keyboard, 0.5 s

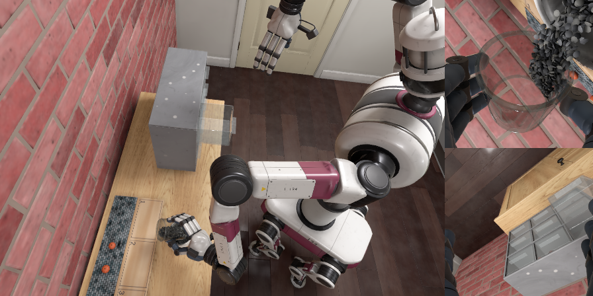R 215 540 702, 0 100 0, -59 0 -81, 126, tips 0 -75 145, 23 74 147, 0 74 147, -23 74 147. L -77 932 275, -82 22 53, -23 71 -66, 64, tips 0 43 145, 23 -36 146, 0 -38 147, -23 -38 147. Camera 1040, 8 84 54, 100 -9 0

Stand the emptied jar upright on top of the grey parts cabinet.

L> d5 r2 w4 k7 e2 j4 x15
